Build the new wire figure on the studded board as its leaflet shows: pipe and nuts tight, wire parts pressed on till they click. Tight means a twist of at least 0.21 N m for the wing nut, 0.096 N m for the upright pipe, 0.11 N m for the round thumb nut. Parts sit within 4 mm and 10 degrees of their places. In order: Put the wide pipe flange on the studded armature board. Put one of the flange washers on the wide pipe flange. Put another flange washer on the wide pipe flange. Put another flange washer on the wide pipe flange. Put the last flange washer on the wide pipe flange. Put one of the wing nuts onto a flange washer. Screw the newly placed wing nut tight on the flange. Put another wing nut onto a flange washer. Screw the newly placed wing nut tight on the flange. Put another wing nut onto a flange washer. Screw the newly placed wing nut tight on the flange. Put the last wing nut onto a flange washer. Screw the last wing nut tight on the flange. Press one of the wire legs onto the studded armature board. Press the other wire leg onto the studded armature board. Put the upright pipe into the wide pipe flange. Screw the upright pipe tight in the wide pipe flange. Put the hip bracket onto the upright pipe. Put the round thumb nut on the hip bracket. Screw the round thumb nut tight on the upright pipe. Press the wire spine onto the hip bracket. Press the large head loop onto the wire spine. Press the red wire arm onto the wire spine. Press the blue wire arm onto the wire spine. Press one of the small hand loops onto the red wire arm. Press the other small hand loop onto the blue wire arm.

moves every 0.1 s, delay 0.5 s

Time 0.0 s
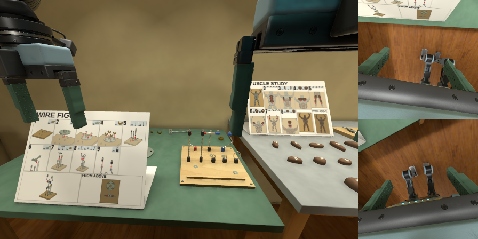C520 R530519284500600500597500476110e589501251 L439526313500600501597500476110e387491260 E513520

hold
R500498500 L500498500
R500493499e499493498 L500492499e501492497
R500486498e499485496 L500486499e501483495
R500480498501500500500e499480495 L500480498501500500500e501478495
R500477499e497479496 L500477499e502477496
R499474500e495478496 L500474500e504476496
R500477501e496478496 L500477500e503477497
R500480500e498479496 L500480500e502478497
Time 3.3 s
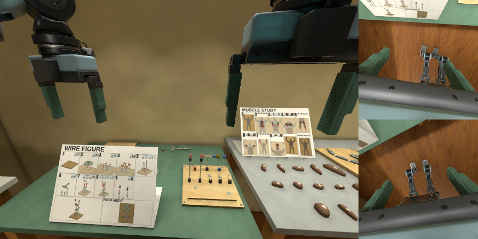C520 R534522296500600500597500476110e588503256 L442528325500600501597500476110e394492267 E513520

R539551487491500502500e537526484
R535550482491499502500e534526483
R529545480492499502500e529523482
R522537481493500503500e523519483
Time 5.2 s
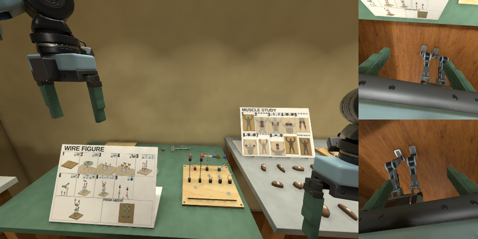C520 R568567283494597475597500476110e622526241 L441528325500600501597500477110e393492267 E513520

L478498492502493498500e484506484
L476498491501492497500e483507484
L475499490501492497500e481508483
L474501489501492497500e480510482
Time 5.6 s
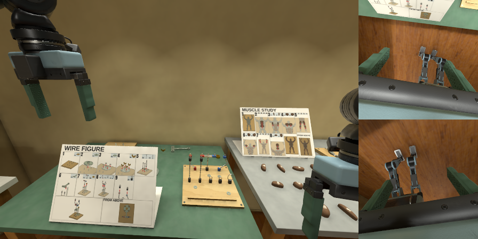C520 R568567283494597475597500476110e622526241 L436527323502600503599499484110e389492263 E513520

L475503488501491496500e480512481
L475505487501491495500e480515481
L476507487500492495500e479518482
L478509487500492494500e480520484
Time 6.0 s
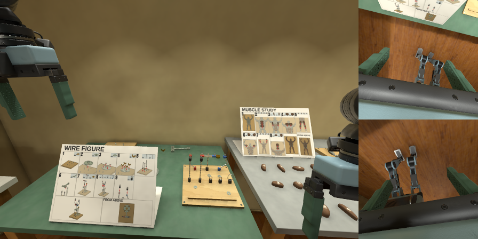C520 R568567283494597475597500476110e622526241 L426525320505600506600495494110e382494256 E513520

L480511487500492494500e480522484
L483514487499493493500e480524486
L487515488499494493500e481526489
L490517489499495493500e483529491
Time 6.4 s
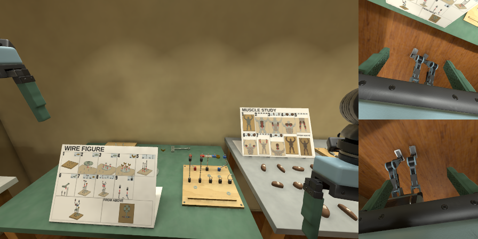C520 R568567283494597475597500476110e622526241 L415527315511599509599489507110e373500248 E513520

L494518490498496493500e484531494
L498519491498497492500e486531498
L503519492498499493500e488531501
L507519493498500493500e490531505
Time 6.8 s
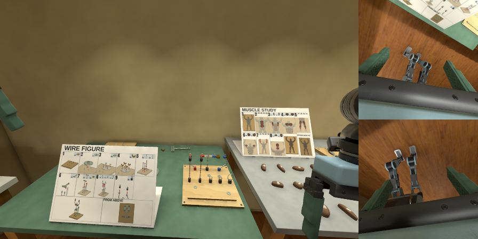C520 R568567283494597475597500476110e622526241 L406532309520598510596479519110e363511241 E513520

R500500500 L512518495498501494500e492531509
L516516496499502495500e495529514
L519515496499504495500e497528516
L522513496499505496500e499526519
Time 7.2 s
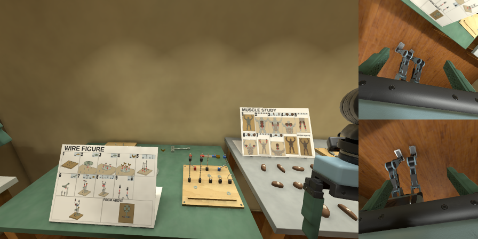C520 R568567283494597475597500476110e622526241 L403540305530595510591468526110e356524239 E513520

L524511496499505497500e501523522
L526509496500506498500e503519525
L528507496500507500500e506517527
L529505495501508501500e509513528
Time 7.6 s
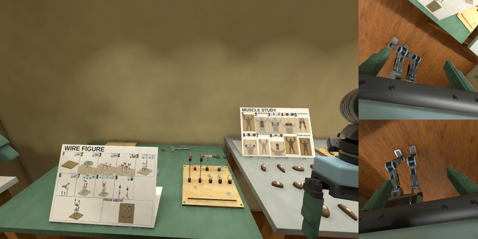C520 R568567283494597475597500476110e622526241 L408548302539592507588460525110e352538242 E513520

Re500499499 L529504494502508501500e509507527
L528503493502507502500e510504527
Re500499499 L527501492503507504500e512499526
L526500491504508505500e512496526
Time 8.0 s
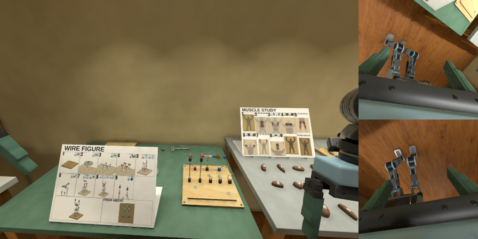C520 R568567283494597475597500476110e622526241 L418553300544590503588456518110e353548251 E513520

Re500502501 L524500491504507505500e513493523
L522500491504506505500e513491520
L520500490505506506500e514487519
L518500490506506507500e513486518
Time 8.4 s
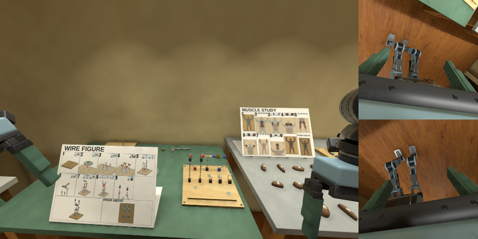C520 R568567283494597475597500476110e622526241 L431555298542591500591458507110e357552264 E513520

L515500490506505507500e515485517
L513500491506504507500e513484514
L511501492506504507500e512483511
L510501493505503506500e511484509
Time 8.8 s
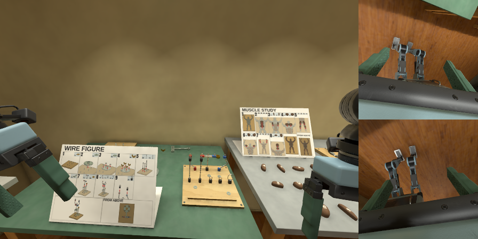C520 R568567283494597475597500476110e622526241 L442555294535594502594466495110e363549275 E513520

L508500494505503506500e511483507
L507500494505502506500e510483506
L505501494505502506500e509485505
L504501495505502505500e509487504
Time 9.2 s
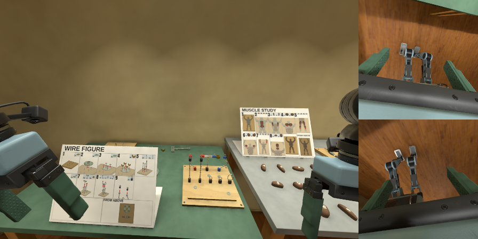C520 R568567283494597475597500476110e622526241 L449555289524597509596477485110e370542282 E513520

L503500497504501504500e507488502
L502500497504501504500
L502501498503501503500
L501501498502500502500e502494500
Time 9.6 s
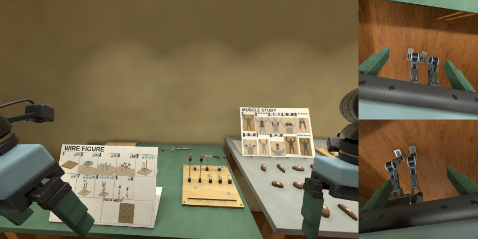C520 R568567283494597475597500476110e622526241 L453555286515598516597488479110e375534286 E513520

L500500499502500502500e501493498
hold
hold
hold
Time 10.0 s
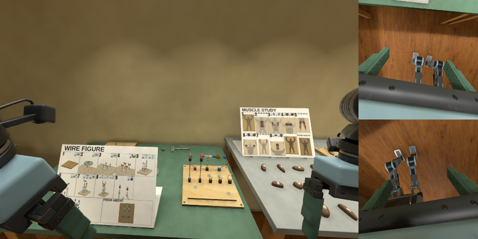C520 R568567283494597475597500476110e622526241 L454555284509597522597497477110e379529287 E513520

hold
B502502500
B505505501
B508508502
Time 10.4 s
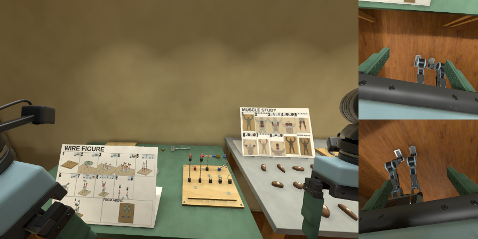C520 R568567283494597475597500476110e622526241 L454555284506597525597500476110e380526287 E513520

L500501501 B511511503
B514514503
B516517503
B518520504
B521522504
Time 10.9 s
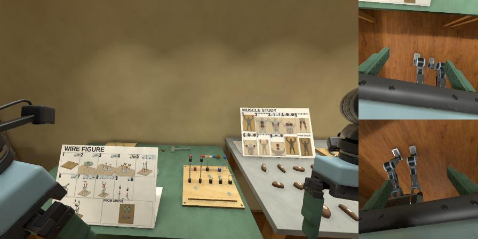C520 R567567283494597475597500476110e622526241 L454555284506597525597500476110e379527287 E513520

B523524505
B525526506
B528528506
B530530506
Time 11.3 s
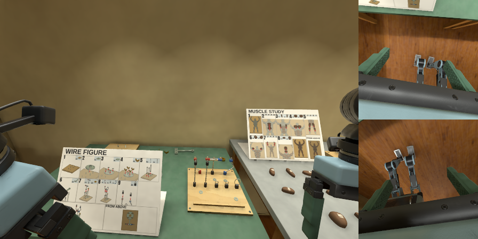C520 R567567283494597475597500476110e622526241 L454555284506597525597500476110e380526287 E513520

B531533506
B532535507
B533535507
B535536508
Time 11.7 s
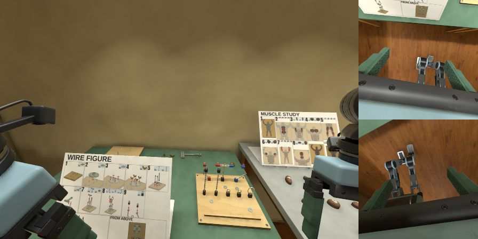C520 R567567283494597475597500476110e622526241 L454555284506597525597500476110e380526287 E513520

B536538508
B537539508
B537539508
B537539508
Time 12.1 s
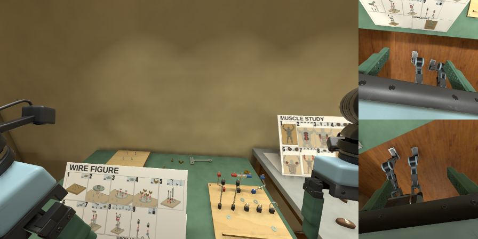C520 R567567283494597475597500476110e622526241 L455555284506597525597500476110e380526287 E513520

B538539508
B538539508
B537538508
B536538508
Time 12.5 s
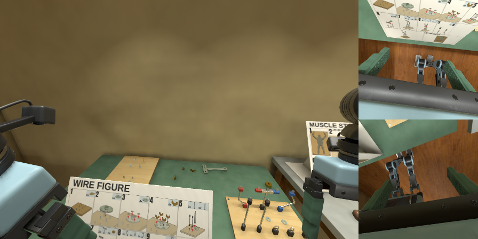C520 R567567283494597475597500476110e622526241 L455555284506597525597500476110e380526287 E513520

B535537507
B535536507
B534535507
B532534507
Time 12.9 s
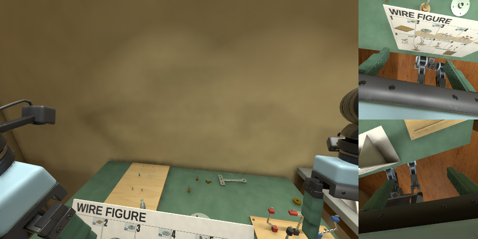C520 R568567283494597475597500476110e622526241 L455555284506597525597500476110e380526287 E513520

B530532507
B528530506
B527528506
L500500500 B525525505
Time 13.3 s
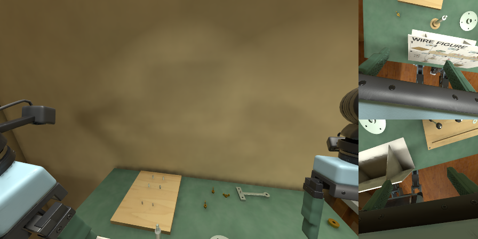C520 R568567283494597475597500476110e622526241 L455555284506597525597500476110e380526287 E513520

B522523505
B520521504
B518518504
B515515503
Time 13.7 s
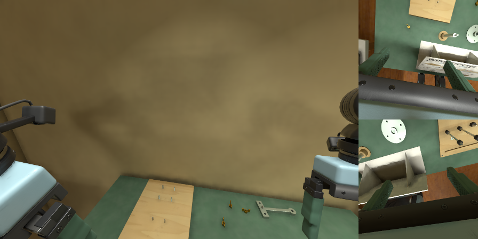C520 R568567283494597475597500476110e622526241 L455556284506597525597500476110e380526287 E513520

B512513503
B509510502
B507507501
B504504501
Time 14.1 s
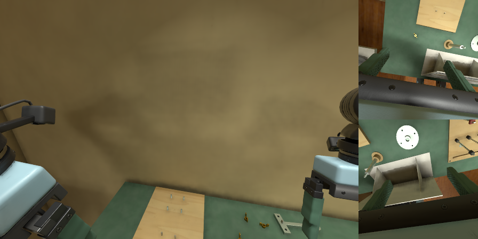C520 R568567283494597475597500476110e622526241 L454556284506597525597500476110e380526287 E513520

hold
hold
hold
E489512
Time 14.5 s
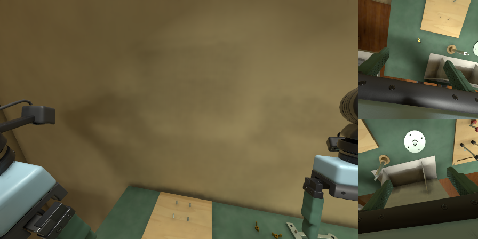C520 R568567283494597475597500476110e622526241 L454556284506597525597500476110e380526287 E513520

E465539
E435571
E413596
E407602
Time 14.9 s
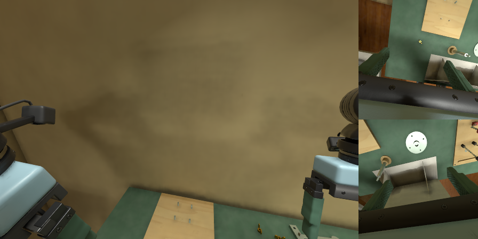C520 R568567283494597475597500476110e622526241 L454555284506597525597500476110e380526287 E513520

E421587
E449555
hold
hold
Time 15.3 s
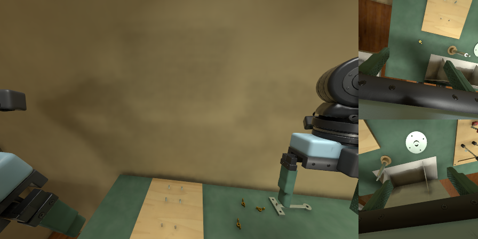C528 R560564292497597475599500488110e620523257 L448553278503597526599500489110e373524272 E506528

hold
hold
hold
hold
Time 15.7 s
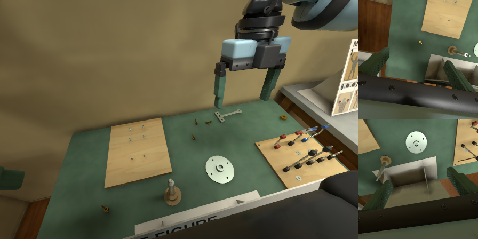C550 R535556312506597475597500524110e602515300 L434545260494597525597500524110e366516228 E486550

R501508497501500500496
R502519493502500501485
R503532490503499501500
R504542488505499502489e513516498
R504548488505499502500e515516497
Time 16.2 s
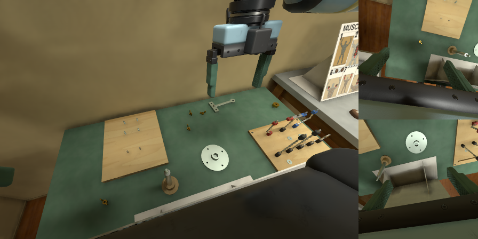C552 R532556313507597475596500527110e600515304 L433544258493597525596500527110e367515224 E484552

R504548489505498502489
R503549491506499502500
R502550492506499502489
R502549493506499502500e504519501
